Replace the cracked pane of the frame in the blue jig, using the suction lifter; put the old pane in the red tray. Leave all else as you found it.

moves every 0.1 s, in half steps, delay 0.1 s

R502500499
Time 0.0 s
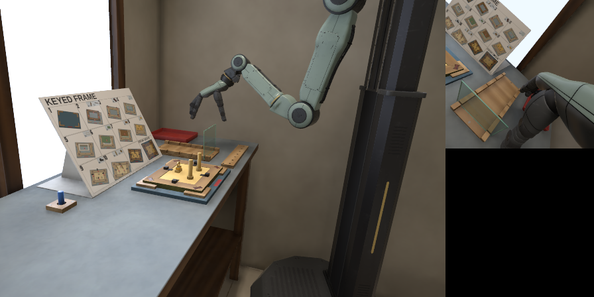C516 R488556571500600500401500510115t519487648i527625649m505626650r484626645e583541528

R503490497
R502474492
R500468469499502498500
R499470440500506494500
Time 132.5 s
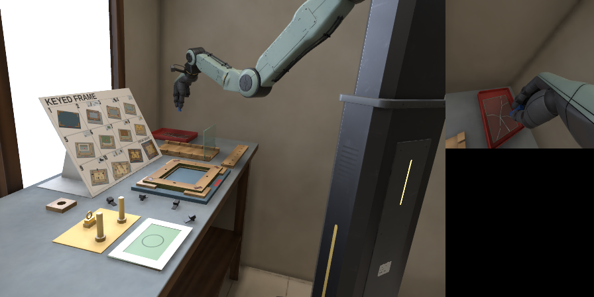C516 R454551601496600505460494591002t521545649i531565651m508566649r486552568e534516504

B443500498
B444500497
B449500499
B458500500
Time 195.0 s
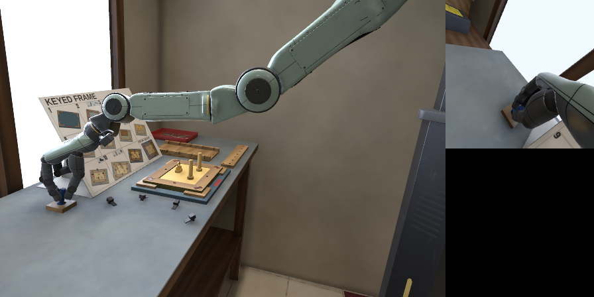C516 R401585425492600498402491484003t520543649i531564650m508567649r486552568e523512430

R468448502t500515496i499496499m500495499
R470442502
Ri498494498m500494497
hold
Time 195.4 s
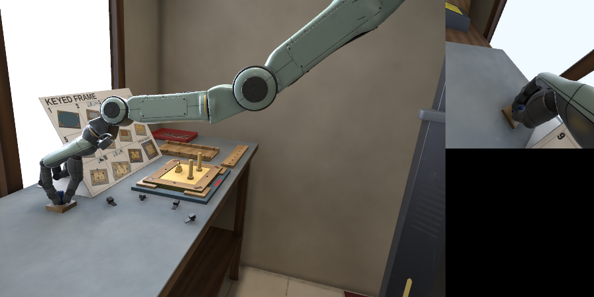C516 R400587425492600498402492484002t520545649i531565650m508567650r486552568e522511430

Rt500510497i498494498m500494497
Rt500508497i499495498m500495497
Rt500506498i499496498m500496498
Rt500502500i500499500m500499500
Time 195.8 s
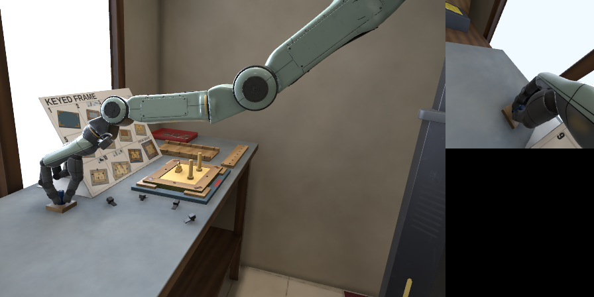C516 R400587425492600498402492484002t520544649i531564650m508567650r486552568e522511430

Rt500501500i500501500m500501500
Rt500500499i500501500m500501500
Rt500500499i500501500m500501500
Rt500499500i499501500m500501500
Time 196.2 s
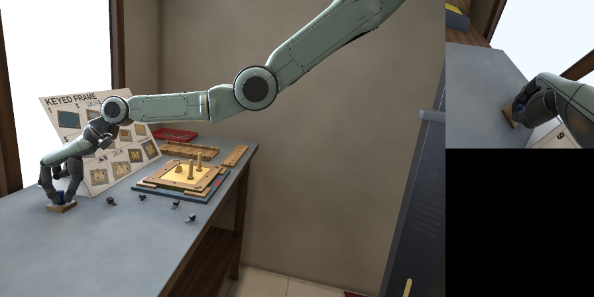C516 R400587425491600498402491484006t520543648i531566650m508569650r486552568e522511430

Rt500497500i499503500m500503500
Rt500493500i500509499m500507499r500499503
Rt500491500i500513499m500510499r500499506
Rt500491500i500512500m500509500r500499506
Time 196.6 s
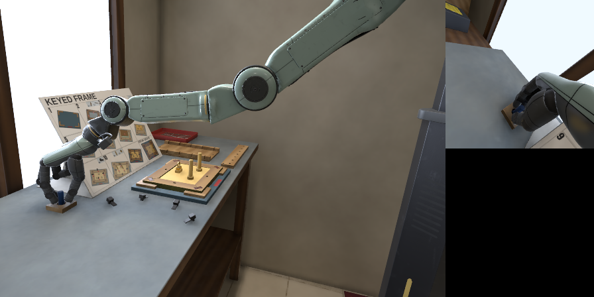C516 R400587425491600498402491484016t520538649i530572650m508574650r486551569e522511430

R479440503502500515500t500495500i500506500m500505500r500499506
Rm500501500r500499505
R479440503500500515500r500498505
R479436503r500499503
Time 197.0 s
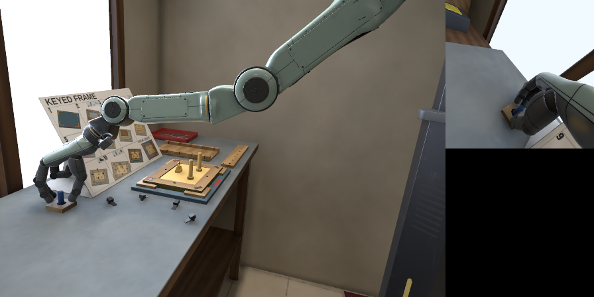C516 R399587425491600499402491484030t519532649i530581649m508581650r486549577e523511430

R481432503501500513500
R482432504501500511500
R482432504
R485430502501500511500
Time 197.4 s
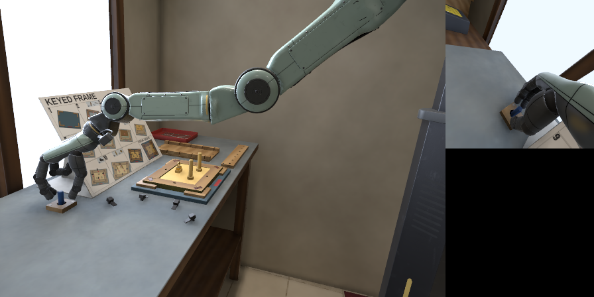C516 R400584425491600498402491484030t519531649i530581649m508581650r486549579e524512430

R487428503
R487432503
R489442503500500508500
R489454503
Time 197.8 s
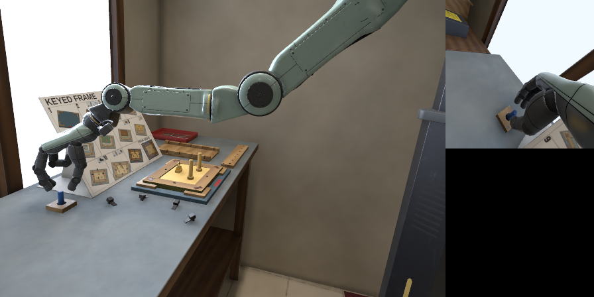C516 R400578425490600499402490484030t519531649i530581649m508581650r486549579e525514430

hold
hold
R491468502
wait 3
R491470502
hold
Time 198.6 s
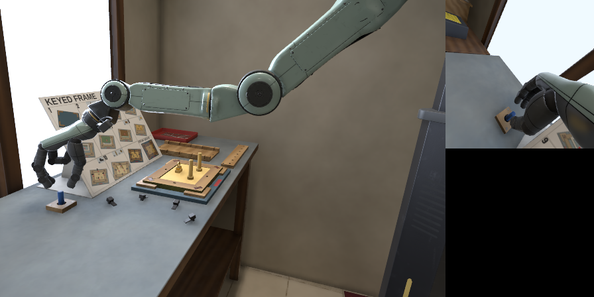C516 R399577425490600498402490484030t519531649i530581649m508581650r486549579e525513430

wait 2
Rt500499500i500502501m500499500
Rt500490502i499513503m499491495
Rt500474503i496529503m499478474
Rt500464500i494536499m499476456
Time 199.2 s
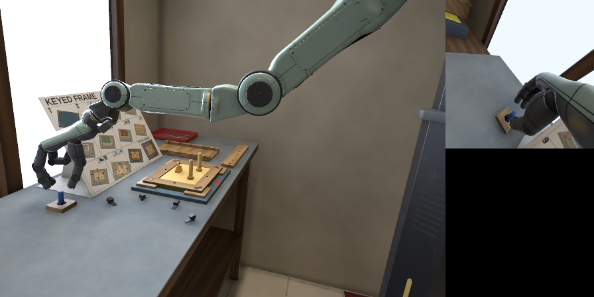C516 R399577425490600498402490484034t519528649i530586651m508578648r486549579e525513430

Rt500468496i491528495m499487455
Rm501495474
R491466502i497505498m501498487
Ri498504498m501499493
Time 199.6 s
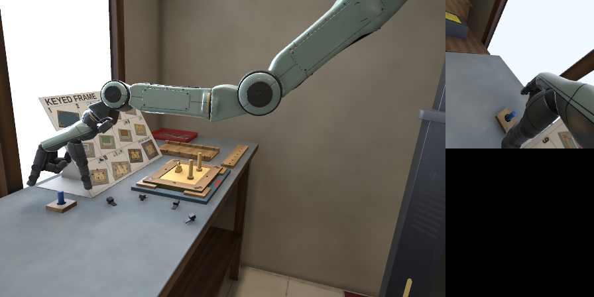C516 R400577425490600498402490484080t519488648i521621650m507553595r486549579e525513430

Ri499504499
hold
hold
hold
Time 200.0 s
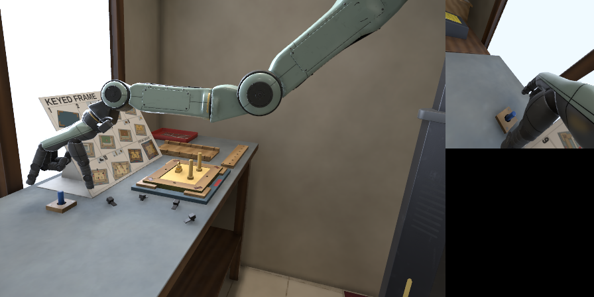C516 R400577425490600498402490484082t519487647i520624649m508553590r486549579e525513430

hold
hold
R511480507506490508500t500508502i500492502
R530492510513478512500t500511502i500489502
R540500513515472512500t500513501i500488501
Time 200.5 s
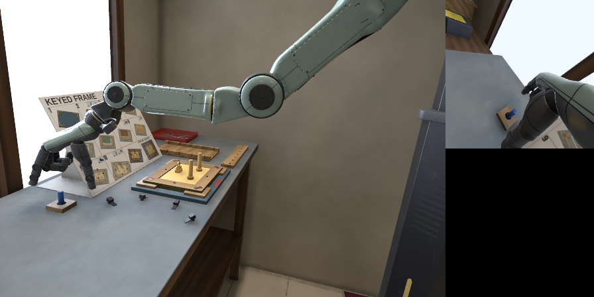C516 R403579426488599502404489475072t519494649i520617650m508553590r486549579e529517430

R538500512515470512500t500511500i500490500
R538500512515468512500t500509500i500490500
R540504513514468510500t500509500i500490497
R542512513514470508500t500509496i500490491
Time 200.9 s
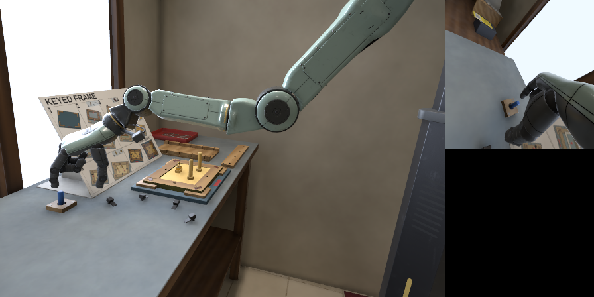C516 R411579429478597510414485452051t519507649i520602650m508553590r486549579e538524431

R543512511514470508500t501509490i501490486
R543510511514470508500t502509485i502491484
R544512514514470508500t502507486i502492490
R544518514514470510500t501508490i501492496
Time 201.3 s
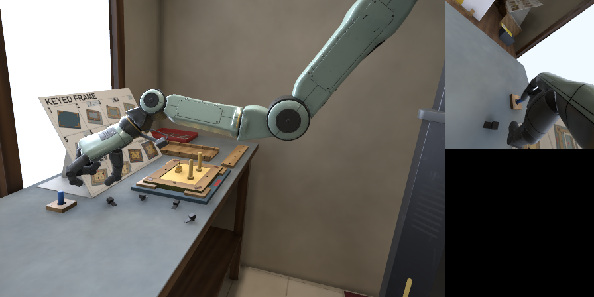C516 R419581431468594515429487431032t522520634i522589631m508553590r486549579e546529433

R540522513514472510500t500509494i501491499
R530524510511478505500t501510498i501494500
R519524507506486502500t501507499i501496499
R509518504t500503500i500498500
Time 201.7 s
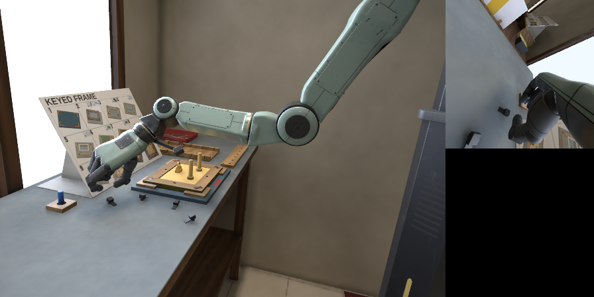C516 R425585433460590517442489419016t522531629i523580631m508553590r486549579e551531434

R506512502t500498499i500498499
R504504501500500500500t500497500i500499500
Rt500501500
Rt500501500i500499500
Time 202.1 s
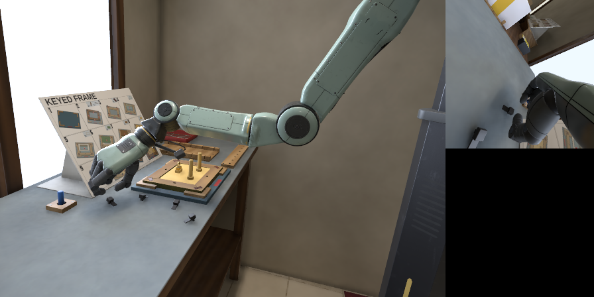C516 R426587434460590517442490419016t522531629i523579630m508553589r486549579e551532434

Rt500504499i500496499m500500498r500500498
Rt500502500i500501500m500499500r500500501
Rm500500501r500500501
Ri500502501m500500501
hold
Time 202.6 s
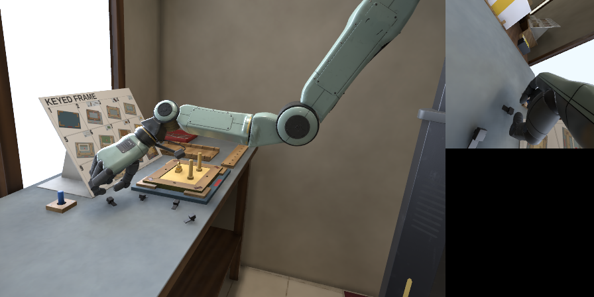C516 R425587434460590517442490419013t522533628i523579630m508552589r486548580e551532434

hold
hold
R504502501
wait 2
R503500503
R503508503
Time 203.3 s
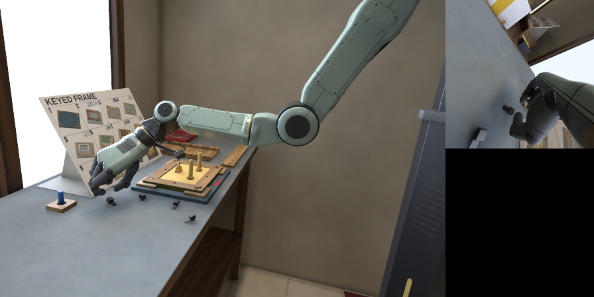C516 R426587434460590517442490419013t522533629i523579631m508553589r486549580e551532434

R503522503
R503528503
R503522503
R504514501
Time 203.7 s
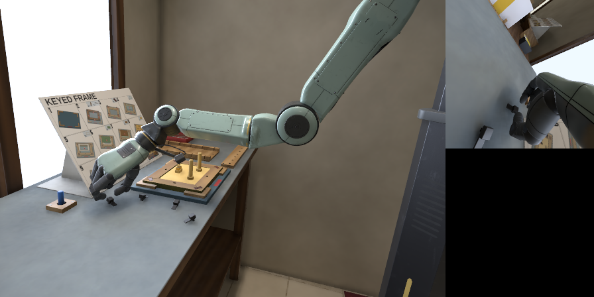C516 R426592434461590516442490419013t522533629i523579631m508553589r486549580e550531434

R504508501
R504504501502500501500
hold
hold
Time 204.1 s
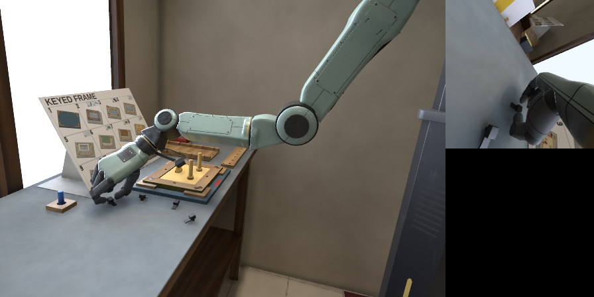C516 R426593434460590517442490419013t522533629i523579631m508553589r486549580e551531434

Rt500502500i500498500
Rt500505500i500495500
Ri500495500
Ri501495500
Ri501495500
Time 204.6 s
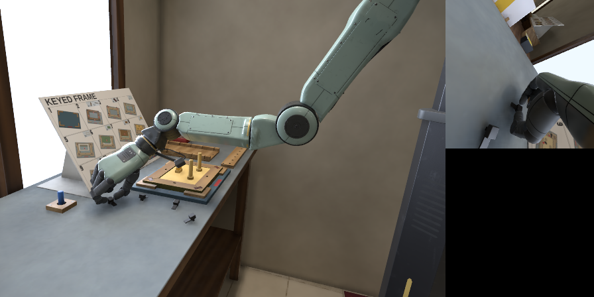C516 R426593434460590517442490419007t522538629i524575631m508552589r486549580e551531434

Rt500501500i501495500
Rt500502500i500495500
Rt500503500i500495500
Rt500500499i500499499
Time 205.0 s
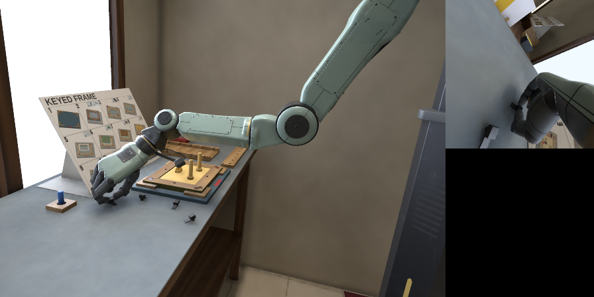C516 R426593434460590517442490419003t522539629i525569631m508552589r486549580e551531434

Rt500502498i500497497m500500498r500500498
Rt501504498i501495497m500500496r500500496
Rt501505498
Rt501506498i501494498m500500496r500500496
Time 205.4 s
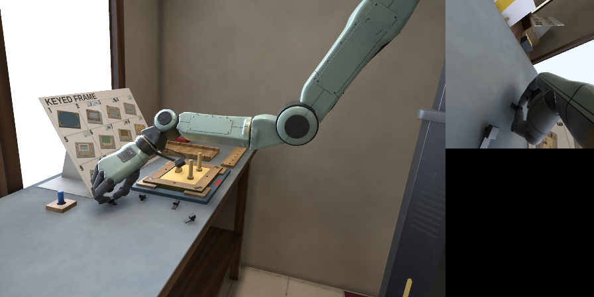C516 R426593434460590517442490419002t522539628i524568630m508553587r486549578e551531434

R502492501t500507498m500500496r500500497
R503480503m500500496r500500497
R506464508i501494497m500500496r500501497
R510454517499498498500
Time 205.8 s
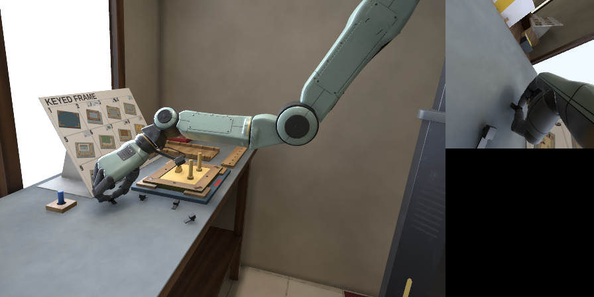C516 R426590434460590517442490419001t522540628i524568631m508553582r486549573e551532434

R524458544496494493500m500500496r500501497
R538468574492490490500
R546482593491488487500m500501497r500501497
R549494598492486483500
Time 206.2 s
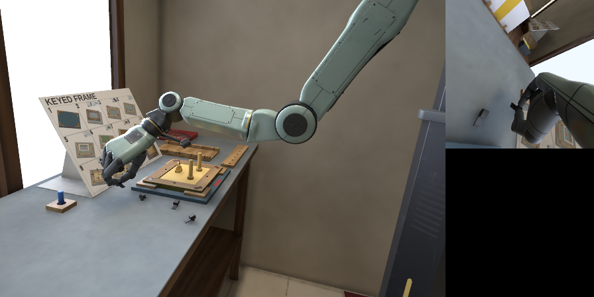C516 R432582445464593512447490416001t522540628i524568631m508553577r486550569e550530441

R551500598494486484500
R551500598494486484500
R552500599492486483500
R551500596492486483500
